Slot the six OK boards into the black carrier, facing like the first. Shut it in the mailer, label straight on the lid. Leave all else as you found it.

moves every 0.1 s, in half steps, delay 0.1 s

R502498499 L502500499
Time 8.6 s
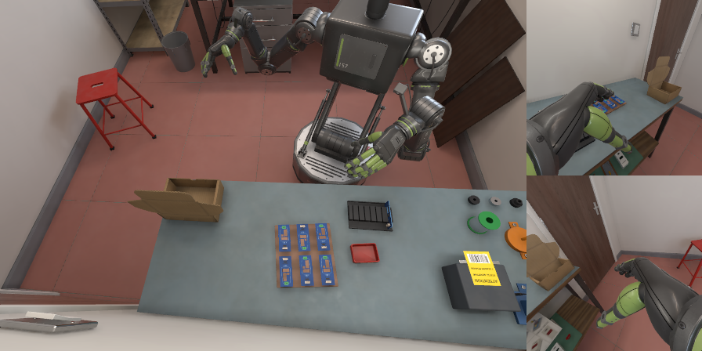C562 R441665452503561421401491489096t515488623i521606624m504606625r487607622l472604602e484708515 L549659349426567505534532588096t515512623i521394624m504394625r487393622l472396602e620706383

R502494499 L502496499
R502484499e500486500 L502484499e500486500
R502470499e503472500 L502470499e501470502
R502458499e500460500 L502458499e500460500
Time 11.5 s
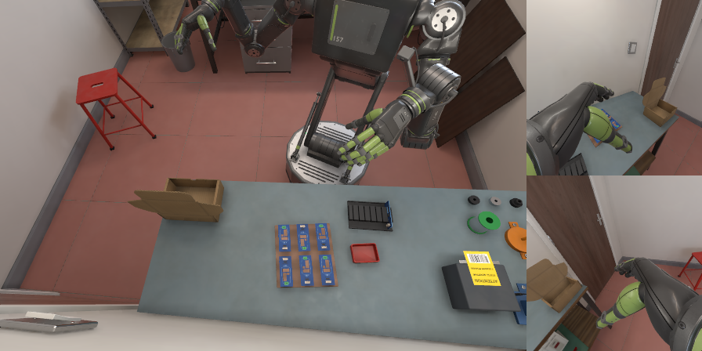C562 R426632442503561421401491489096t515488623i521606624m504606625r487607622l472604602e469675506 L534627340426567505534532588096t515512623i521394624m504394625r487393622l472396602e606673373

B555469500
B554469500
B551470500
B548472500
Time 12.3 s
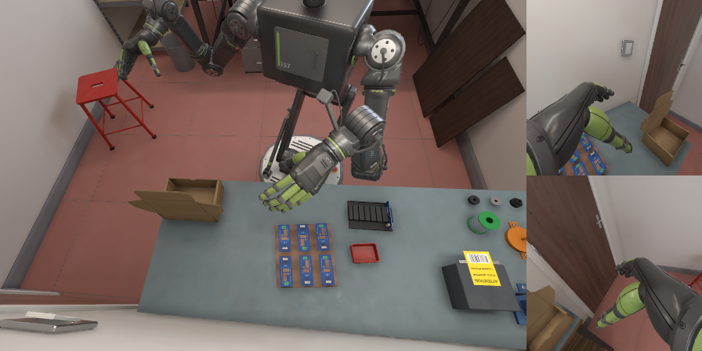C562 R383633416504561421401492489096t515488623i521606624m504606625r487607622l472604602e427675480 L491627313426567505534532588096t515512623i521394624m504394625r487393622l472396602e564673347

hold
hold
hold
hold
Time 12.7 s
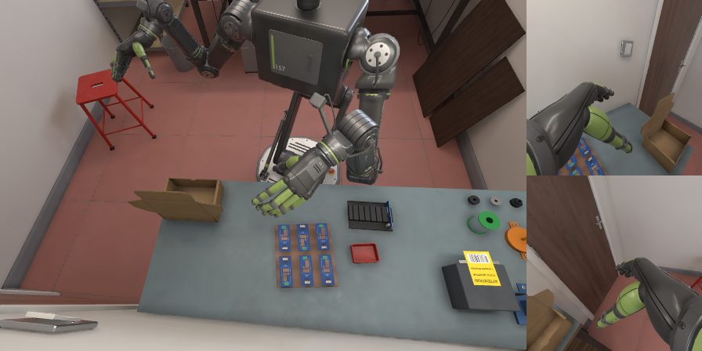C562 R381632414503561421401491489096t515488623i521606624m504606625r487607622l472604602e424675478 L489627312426567505534532588096t515512623i521394624m504394625r487393622l472396602e561673345

hold
hold
hold
hold
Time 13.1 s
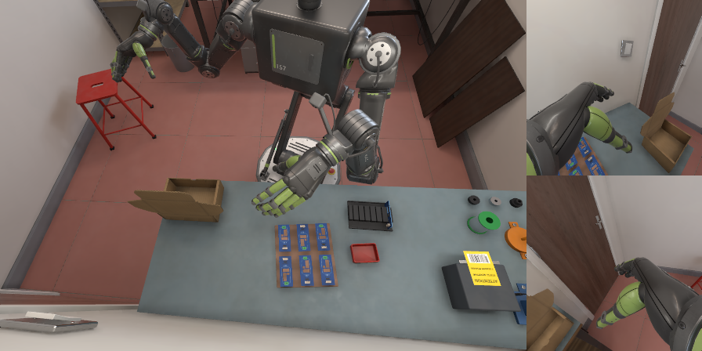C562 R381633414504561421401492489096t515488623i521606624m504606625r487607622l472604602e424675478 L489627312426567505534532588096t515512623i521394624m504394625r487393622l472396602e561673345

L523520494502496496500t500496501i500504501m500505500r500505500l500503502
L542544487505490489500t500489501i500512501m500512500r500512500l500509505
L565566484509484484500t500489501i500514501m500512500r500512500
L579578481510480479500t500488500i500511500m500512500r500512500l501509504
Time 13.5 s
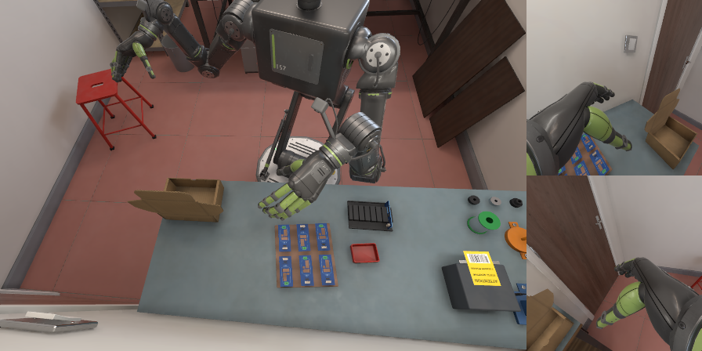C562 R381632414503561421401491489096t515488623i521606624m504606625r487607622l472604602e424675478 L493632310428570503532529590092t515507624i521401626m504400625r488399622l472399604e565675347

L587582485510480476500t500494500i500501500m500502500r500506500l501507503
L589580491509482474500t500489501i500505500m500503500r500506500l500506502
L592576499508482473500t500495500i500504500m500505500r500504500l500503501
L596572504508482470500m500505500l500502500
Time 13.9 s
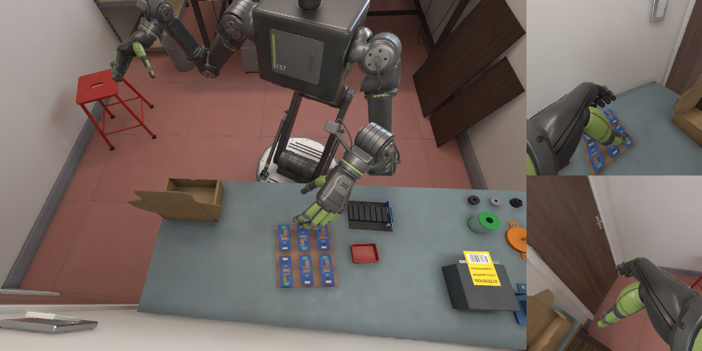C562 R381632414503561421401491489096t515488623i521606624m504606625r487607622l472604602e424675478 L512650307441581499523518596071t515495625i521410626m504408625r488411622l473410609e580680356

L599566509507484468500m500501500r500502500
L601564512508486465500t501484499i500509500m500504500
L601556519505488462500t499500500i500499500m500501500
L603550526506490459500t500504500i500499500m500501500
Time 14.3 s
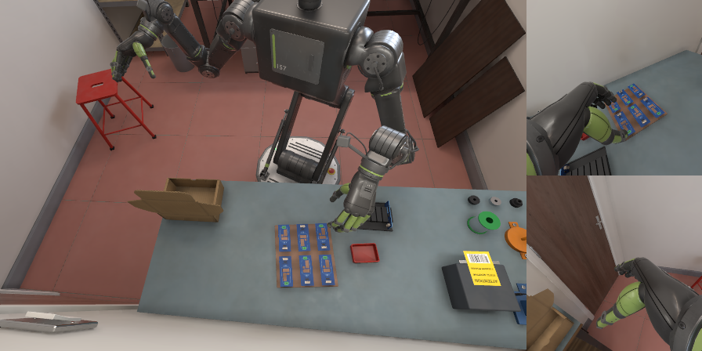C562 R381632414503561421401491489096t515488623i521606624m504606625r487607622l472604602e424675478 L534666308462592497513508599059t515488625i521416626m504413625r488414622l473412609e596680366

L603542533506492457500
L596536533505496455500
L574536526502498462500t500501500
L549536517502500474500
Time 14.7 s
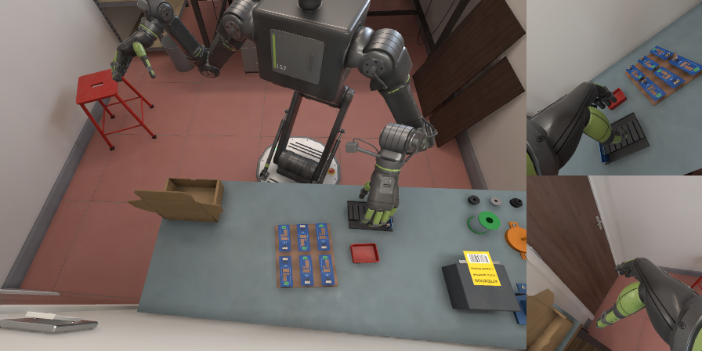C562 R381632414503561421401491489096t515488623i521606624m504606625r487607622l472604602e424675478 L558677315493600499509502600062t515491625i521415626m504414625r488414622l473412609e611676376

L524528510502500486500
L506516501
hold
L499502498
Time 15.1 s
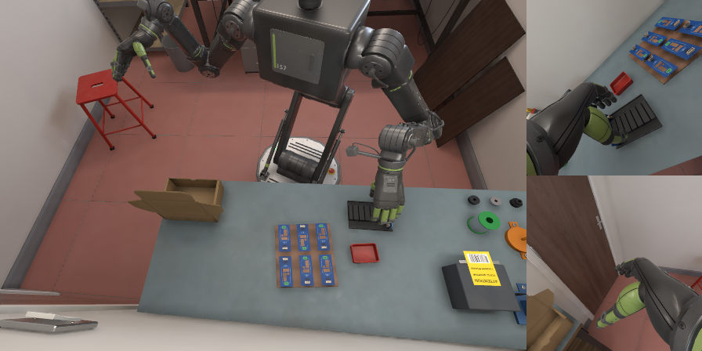C562 R381632415503561420401491489096t515488623i521606624m504606625r487607622l472604602e424675478 L565683317506600500509500600062t515492625i521415626m504414625r488414622l473412609e616674382

hold
hold
hold
L497514500
L494528499
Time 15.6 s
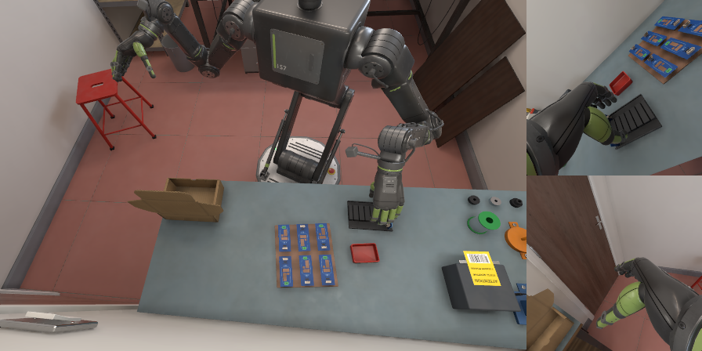C562 R381632414503561421401491489096t515488623i521606624m504606625r487607622l472604602e424675478 L565683317506600500509500600062t515492625i521415626m504414625r488414622l473412609e616674382

L494536499
L496538501498500501500
L497538500
L499536498
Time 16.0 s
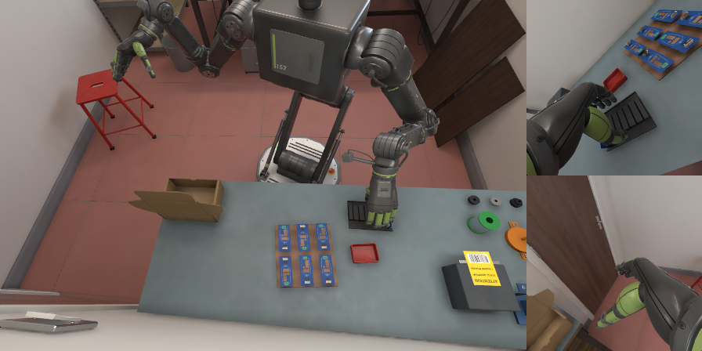C562 R381632414503561421401491489096t515488623i521606624m504606625r487607622l472604602e424675478 L564691318505600499509500600062t515492625i521415626m504414625r488414622l473412609e615676387

L499532498
L500526500
L502514499
L500506497
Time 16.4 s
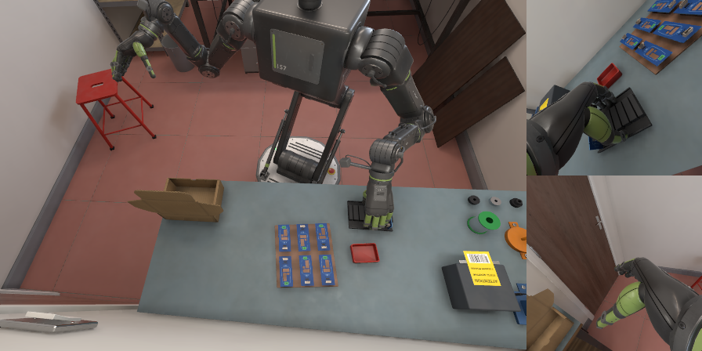C562 R381632415503561421401491489096t515488623i521606624m504606625r487607622l472604602e424675478 L564698318505600499509501600062t515492624i521415626m504414625r488414622l473412609e615677392

hold
hold
hold
Lt500488500i500511500m500512500r500512500l500513500
hold
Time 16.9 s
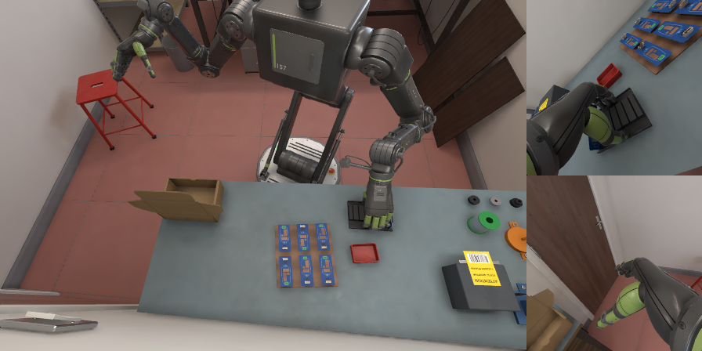C562 R381632415503561420401491489096t515488623i521606624m504606625r487607622l472604602e424675478 L564698317505600499509500600063t515492624i521415626m504414625r488414622l473412609e615677392

L502506499i500510500m500510500r500507500
Lt500501500i500502500m500501500r500506500l500504500
Lt501491499i500505499m500502499r500502500
Lt502479496i500511497m500505498r500503499
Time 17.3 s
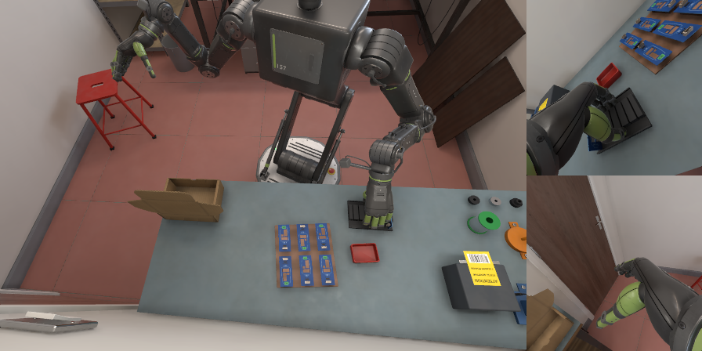C562 R381632415503561420401491489096t515488623i521606624m504606625r487607622l472604602e424675478 L564698317505600499509501600048t515487625i521424626m504424626r488426622l472426609e615677392

Lt502471494i500514497m500507498r500504499
Lr500504499
Lt502471493i499517497m500510498l500503500
L502504499
L502506499
L502508499m500509498
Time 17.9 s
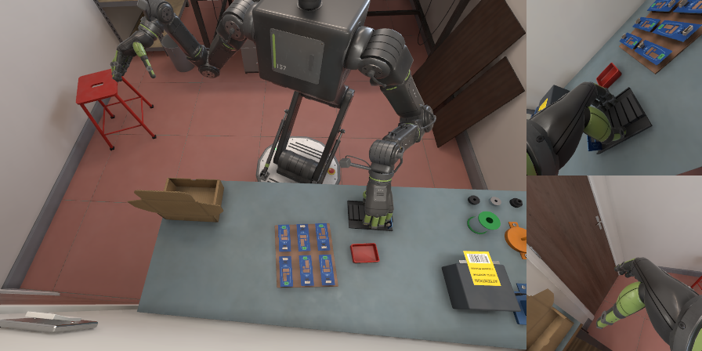C562 R381632415503561420401491489096t515488623i521606624m504606625r487607622l472604602e424675478 L564698317505600499509501600044t515485624i521426626m504425625r487425621l472429609e615677393

L502510499t502473494i500515497r500503500
L502512499t502474495m500508498
Lt501475495i500514497
Lt501476495i499513497
L502510499t501477495m501507498
L502506499t501477496
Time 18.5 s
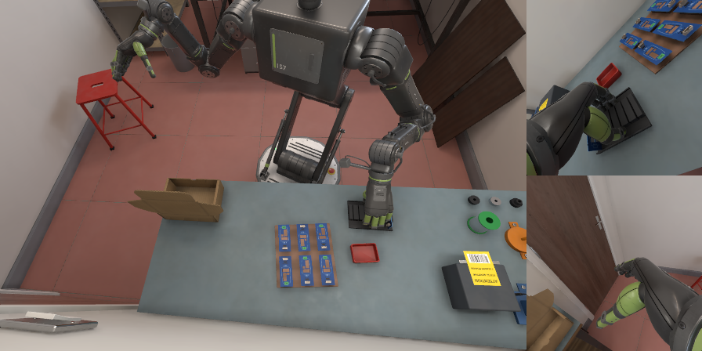C562 R381632415503560420401491489096t515488623i521606624m504606625r487607622l472604602e424675478 L564698317505600498509501600044t515485624i521426625m504425625r487425622l472430609e615677393

L502492499503500500500t502475495i500514497
L499474496t502472494i500515497m500508498
L499454491r501504499
L498442490
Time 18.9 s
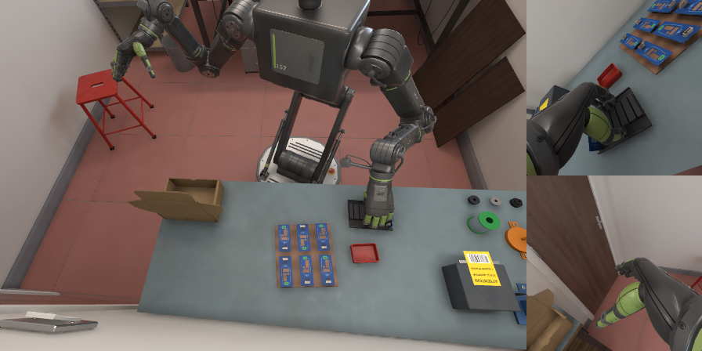C562 R381632414503561421401491489096t515488623i521606624m504606625r487607622l472604602e424675478 L564696317505600500509500600045t515485624i521426625m504425625r487426622l472430609e615677391

L496440491
L495440489
L495442489t501473494r500503500
L490446490e499478442
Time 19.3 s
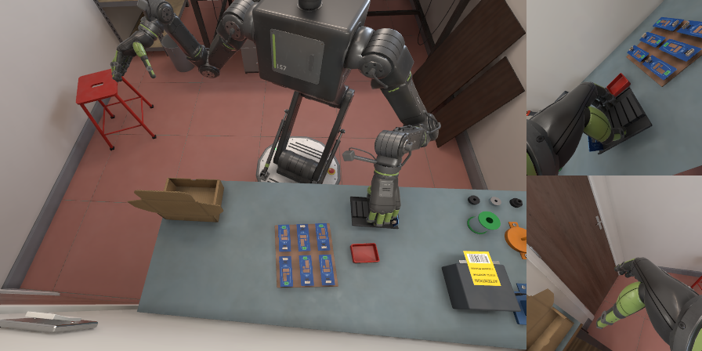C562 R381632414503561421401491489096t515488623i521606624m504606625r487607622l472604602e424675478 L563684315505600499509500600044t515485624i521426625m504425625r488426621l472430609e614675380

L473456492500502500500e507466437
L446470499500504500500e505458426
L421486506500504500500t501474494i499514497e493456420
L409494513501504502500e474462418
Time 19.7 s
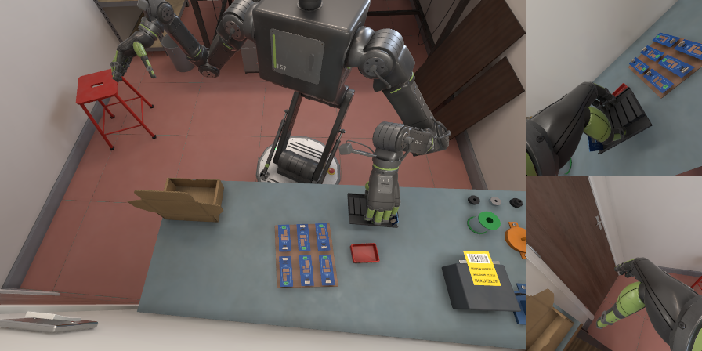C562 R381632414503561421401491489096t515488623i521606624m504606625r487607622l472604602e424676478 L557674314505600499511500599044t515485624i521426625m504425625r488426622l472430609e614668366

L406498522501506502500e455474422
L406500529501506502500t500475495e440484428
L408500533501506502500e433480432
L411500533501506502500e437458427
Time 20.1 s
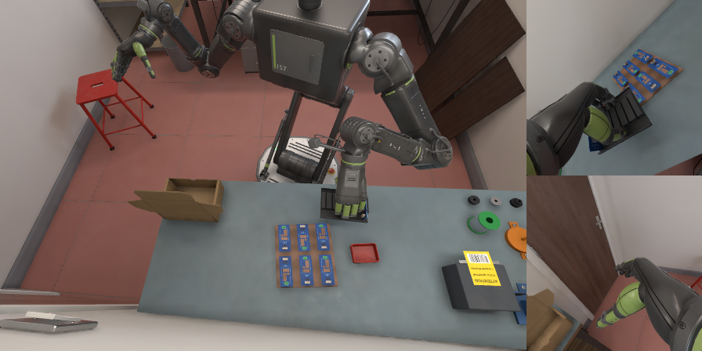C562 R381632414503561421401491489096t515488623i521606624m504606625r487607622l472604602e424676478 L536674319505600499514500599044t515485624i521426625m504425625r488426622l472430609e605662349

L410500531501506502500e435440421
L408498525503506500500e422440427
L406498519503506500500e409452444
L404498516501506502500t500476495i500513497e404466460
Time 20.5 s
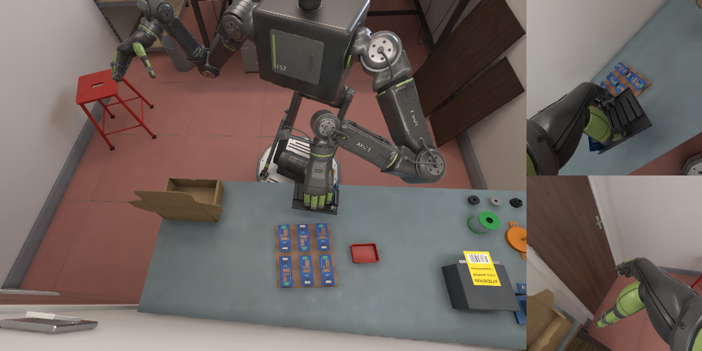C562 R381632414503561421401491489096t515488623i521606624m504606625r487607622l472604602e424675478 L516674326505600499518500598045t515485624i521426625m504425625r488426622l472430609e588651333

L404498516501506502500e400474472
L405498518501506502500e406470478
L415504515500506500500e419460481
L439514511500504500500e448470488
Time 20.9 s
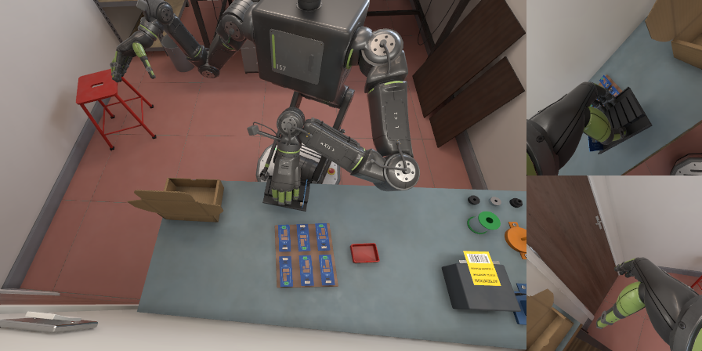C562 R381632414503561421401491489096t515488623i521606624m504606625r487607622l472604602e424675478 L495674329505600499522499597045t515485624i521426625m504425625r488426622l472430609e567644326

L463524506e469480495
L487534502e492494499
L498540501e504510502
L501544502e502518506
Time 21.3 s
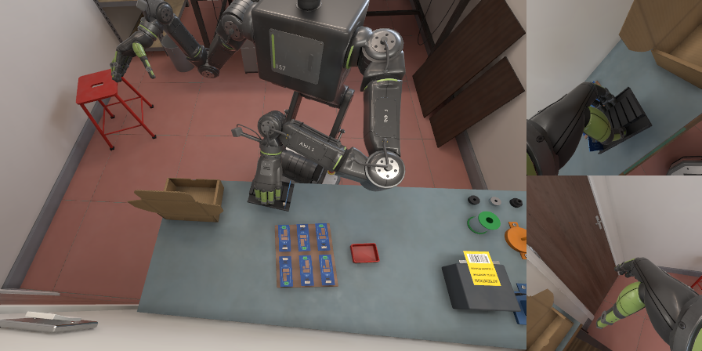C562 R381632414503561421401491489096t515488623i521606624m504606625r487607622l472604602e424675478 L485680331506600499524500597045t515485624i521426625m504425625r488426622l472430609e559640324

L498540501
L498542501
L500542503
L500542503
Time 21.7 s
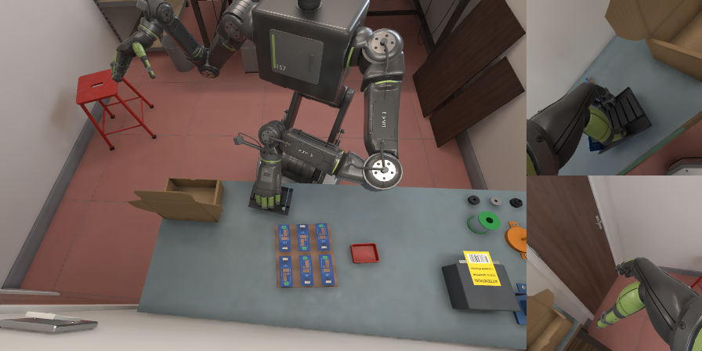C562 R381632414503561421401491489096t515488623i521606624m504606625r487607622l472604602e424675478 L485690331506600499524500597045t515485624i521426625m504425625r488426622l472430609e559644326

L500536500
L500526500
L502514499
hold
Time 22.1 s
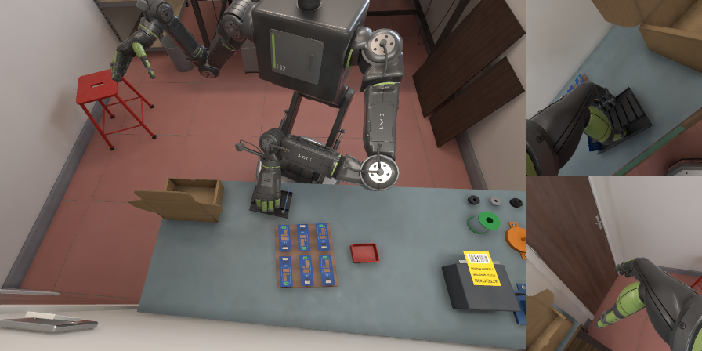C562 R381632414503561421401491489096t515488623i521606624m504606625r487607622l472604602e424675478 L484698331506600499524500597045t515485624i521426625m504425625r488426622l472430609e559648327

Lt500474495i500513498m500507499r500504499
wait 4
Lt500475495r500503499
Li500512498m501506499
Lt500476496
Lr500502500
L503504500t500482497i500509498m500505499
Lt500494500i500503500m500502500r500501500
L503506500t500501500i500499500m500499500r500499500l500499500
Lt500503500i500497500m500497500r500497500l500496500
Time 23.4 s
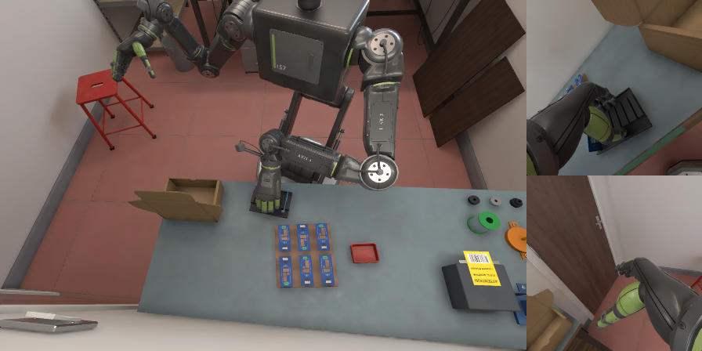C562 R381632414503561421401491489096t515488623i521606624m504606625r487607622l472604602e424675478 L484698331505600498524500597046t515487625i521426626m504425625r487426621l472430609e559648328

L503500500t500504500i500495500m500495500r500495500l500494500
L504490502t500505500i500491500m500492500r500492500l500486500
L503480500t500502500i500491500m500494500r500494500
L503466500t500499500i500496500m500497500e499480491
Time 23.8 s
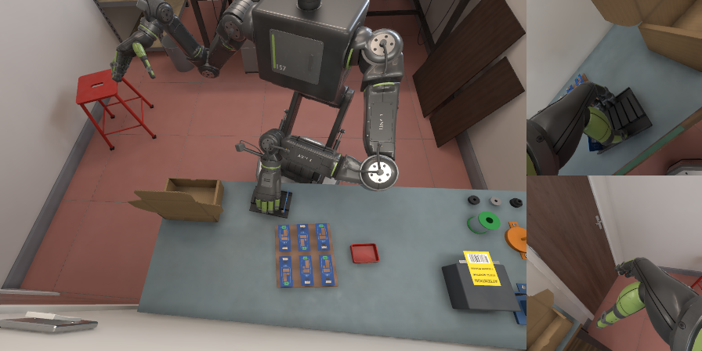C562 R381632414503561421401491489096t515488623i521606624m504606625r487607622l472604602e424675478 L484697331505600499524500597058t515491625i521418626m504418625r487419621l472418610e559648328

L503452500i499500500
L502446499i500502500
L503452500500502500500i500501500
L503470500
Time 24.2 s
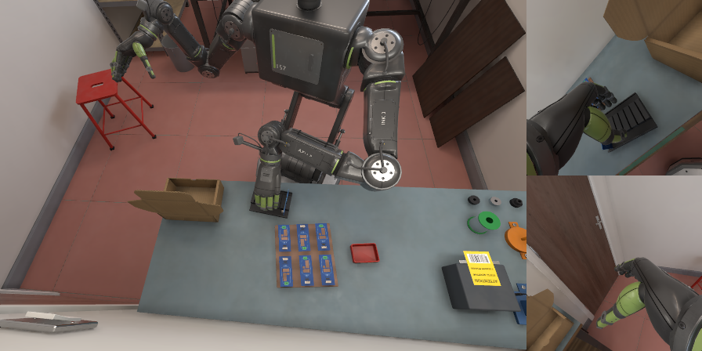C562 R381632414503561421401491489096t515488623i521606624m504606625r487607622l472604602e424675478 L484687331505600499524500597058t515489625i521417625m504417625r487417621l472414609e559644326

hold
hold
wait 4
L503496500
hold
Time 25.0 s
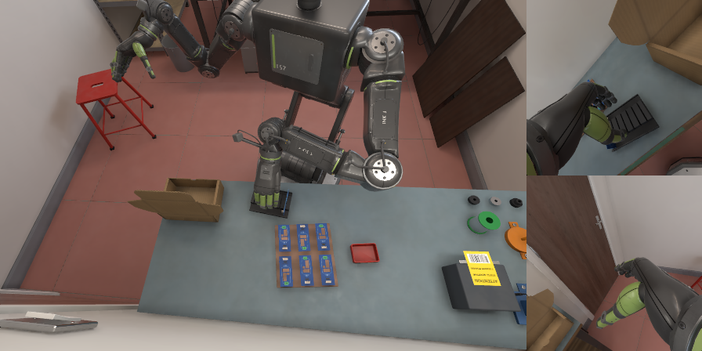C562 R381632414503561421401491489096t515488623i521606624m504606625r487607622l472604602e424675478 L484685331506600499525500597057t515489625i521417625m504417625r487417621l472414609e559642325

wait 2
Li500499500m500501500
Lt500505501i498493501m500512496r500506499l500502500
Lt500513500i496485500m501530480r501526489l503518499
Lt500519499i495483499m502535462r502541465l506540485
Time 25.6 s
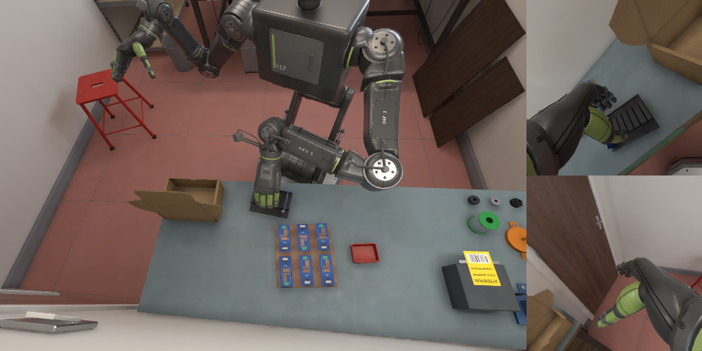C562 R381632414503561421401491489096t515488623i521606624m504606625r487607622l472604602e424675478 L484685331505600499525500597059t515493625i520412626m504426623r487421620l473416609e559642325

Lt500517498i496486498m502524460r502533452l506542464
Lm501509475l503525456
Li499497499m500503490l501506468
Lm500501494r501500496l500500488
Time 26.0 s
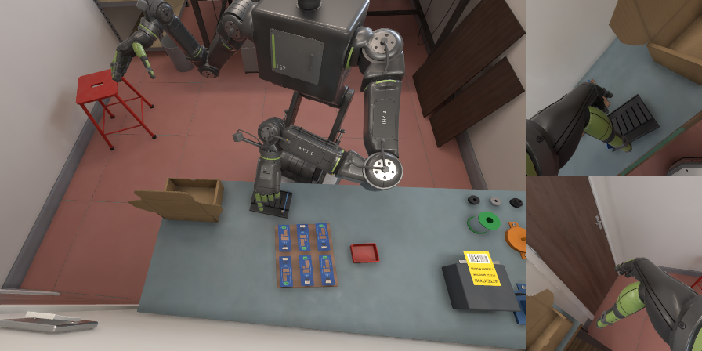C562 R381632414503561421401491489096t515488623i521606624m504606625r487607622l472604602e424675478 L484685331505600499525500597070t515511623i515397624m506456580r489460572l479462568e559642325

Lm500500495r501500498l501500498
Rm500499500 Lr500500498l501500498
Ri498500500m500485500r500492501l500499501 Lr500500498l500499497
Ri496500500m500453485r500462496l502480507 Lr500500498
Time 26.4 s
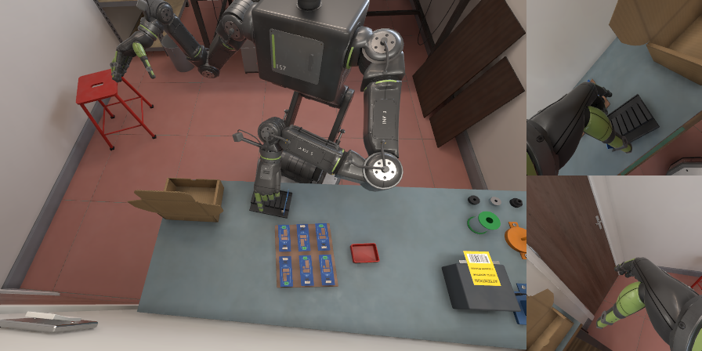C562 R381632414503561421401491489096t515488623i521606624m504605625r487606622l472604602e424675478 L484685331505600499525500597071t515512623i515394624m506457574r490461569l479462561e559642325

Ri495500500m501446465r502438471l505448498 Lr500500498
Rm502460454r502448450l507438471
Ri498500500m502484466r503476452l505461452 Lr500499499
Rl502488464
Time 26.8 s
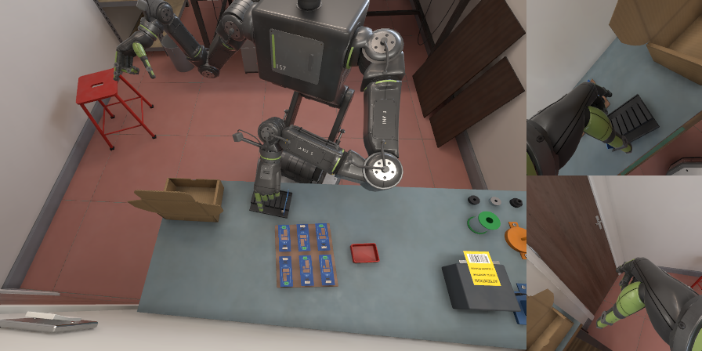C562 R381632414503561421401491489072t515488623i516604624m505546584r490541582l478542588e424675478 L484685331505600499525500597072t515512623i515394624m506457574r490460567l479461559e559642325

Rm501499494l500501484
Rr500500498
R505504487500494500500t500511501i500489501r500500499l500500497 L507492495503506498500t500489502i500511502
R512514462503482500500 L513482491511514492500
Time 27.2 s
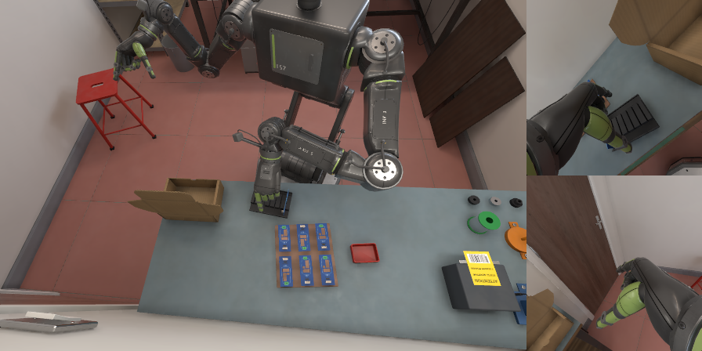C562 R381633414504561421401491489071t515488623i515605624m507544574r490540567l478539561e424675478 L484685331506600499525499597071t515512623i515395624m506457574r490460566l479461559e559642325

R523526435504468502500t500514501i500486501 L522470482520526486500t500488501i500513500
R531536412504456502500t500512500i500487500 L531458474526540484500t500491497i500511493
R538538400502452503500t500513500i500487500 L538458466528548488500t500491492i500511487
R546534395502450506500t500512500i500488500 L543466460526552492500t500490487i501511484
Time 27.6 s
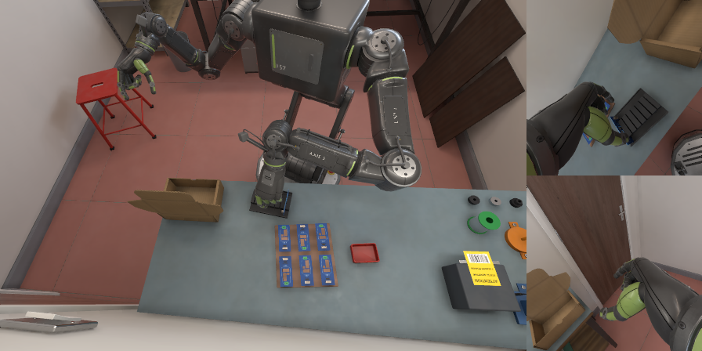C562 R387639398524563426408491462044t515506625i515585625m507544574r490540566l478539560e424676476 L490678327518598512546481587045t515495624i515414621m506457574r490460566l479461559e566636323

R554528396500450507500t500511500i500488500 L551476455522556497500t501490485i501506491
R563522398498450511500t500510500i500488500 L558482447518558505500t501496491i501503495e583478510
R569518400496450512500t500509500i500488500e479498446 L566488441511558512500t500499497i500499500
R574514404495450513500t500509500i500489500e480498436 L573492437503556518500t499497500i500503499m500500499r500500499
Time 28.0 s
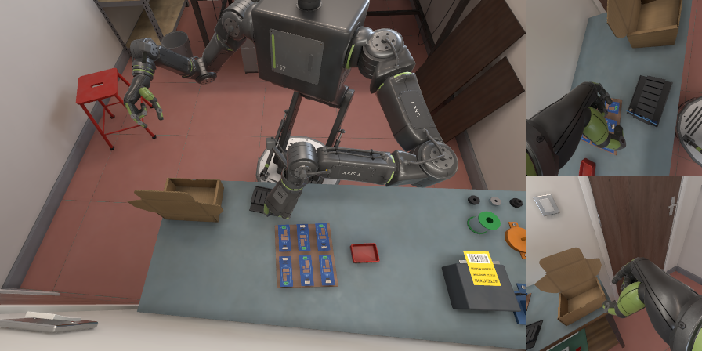C562 R399646376546565440429486431023t515520625i515570625m507544574r490540566l478539560e419675468 L501673316525595519577469556031t516485609i516423608m506457574r490460566l479461559e582631323

R580510408494450516500t500510500i500495500e484496431 L578500433495556521500t500497498i500502499m500499500
R583506413493452517500t500502500 L583506430487554524500t500494498i500505498m500500499r500500499l500500499
R591506414491452519500t501510498i502488497m500500499r500500499l501501499 L586514430478548525500t501499498i500500499m500500501r500500501l501500500
R596504421492452520500t500504500i500498500m499500500r499500500l501500500 L580520437476542524500i500499500r500500501
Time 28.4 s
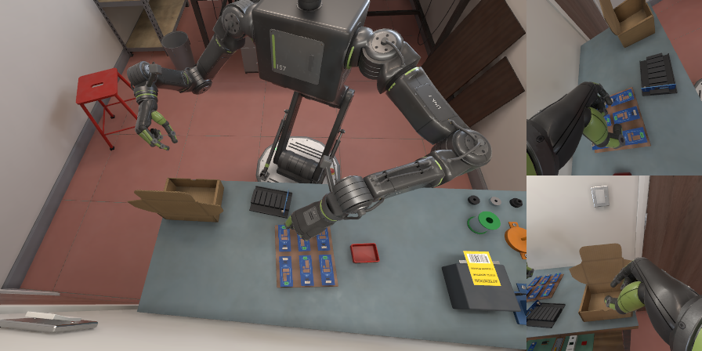C562 R417649356558570457462476411011t515528625i516563625m507544574r490540566l478539560e415674454 L518674300514599506597486521025t516481607i516426607m506456573r490460565l478461559e601630330

R599502426490452521500t501509498i501493498r500500499l500500499 L563532451477532519500l500500501
R601502432489452522500t501518494i502485494m500500497r500500497l500500498e515494409 L538548471484518511500
R606502438487452524500t499499501i499504501m500500501r500500501l500500501 L518554487492510506500
R608504444488452525500l500500501 L506552498
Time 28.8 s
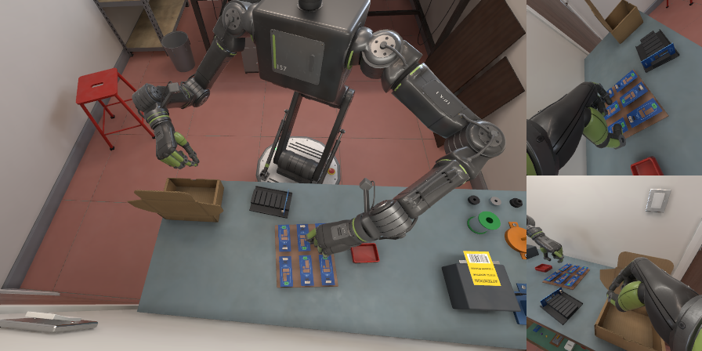C562 R439650340558577474502467406000t516540622i517551622m506544572r490540564l479539558e415672435 L529683290500600491600500503027t516482606i516425607m506457574r490460566l479461560e612632338

R609506450487450526500t499493502m500500502r500500502 L500540503
R613508455485450528500 L500522503
R613512463485450530500i500501500 L500506503
R610518472484450533500
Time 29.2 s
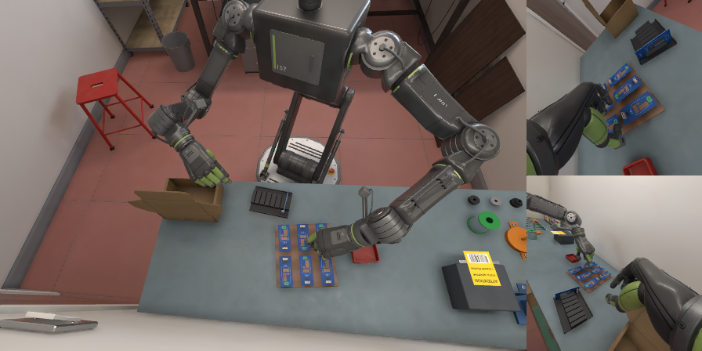C562 R463653329548587487544463418005t515533624i516561625m506544575r490540566l478539559e421668416 L529691290500599490600500502027t516482606i516425607m506457574r490460566l478461560e612635338

R603522477485452535500e532466434
R597526481485452535500e515450441
R586534486485454535500e511448446 L498498504
R569542491486458532500e525466456
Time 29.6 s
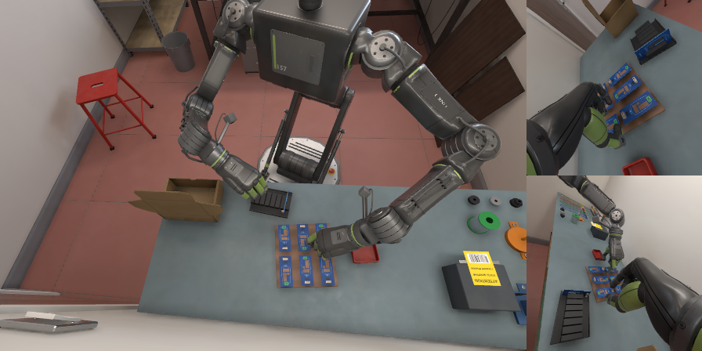C562 R485659324527596491579473446005t515533624i516560625m506544575r490540566l478539559e427659400 L529691290500599490600500502027t516482606i516425607m506457574r490460566l478461560e612635338

R555550495488466525500
R535560498493480517500
R516564501497490509500
R502558503
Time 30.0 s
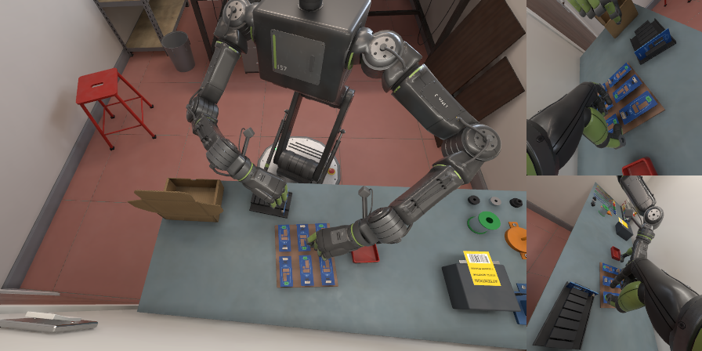C562 R495672322512599489593485466005t515533624i516560625m506544575r490540566l478539559e432656394 L529691290500599490600500502027t516482606i516425607m506457574r490460566l478461560e612635338

R498542504
R498524504
R500510503
hold
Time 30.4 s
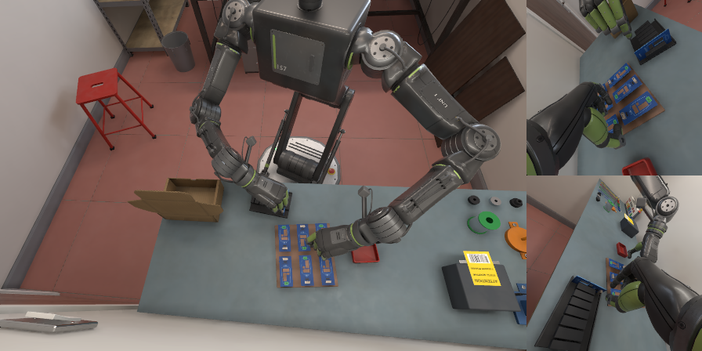C562 R495680322512599489593485467005t515533624i516560625m506544575r490540566l478539559e433660396 L529691290500599490600500502027t516482606i516425607m506457574r490460566l478461560e612635338

hold
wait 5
R498494504 L498496504
hold
L498496504
